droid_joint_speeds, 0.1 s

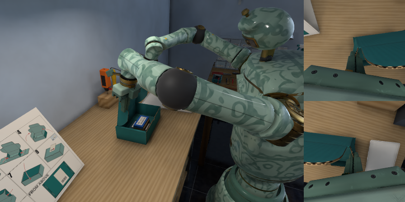R joints 129 19 -110 82 -102 90 15, 607 -82 175, 23 2 -97, 32 -95 6, 2. L joints 130 27 -112 85 -102 90 5, 614 148 176, 22 -2 -98, -36 -93 -6, 2. Torso joints 221. Base. Camera 310 728 576, 26 -83 -49, -95 -30 -1

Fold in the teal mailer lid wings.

[0.03, 0.08, 0.01, 0.74, -0.65, -0.24, 2.17, 1.00, 0.03, 0.17, 0.03, 0.78, -0.57, -0.36, 2.22, 1.00, 0.000, 0.000, 0.000, 0.00]
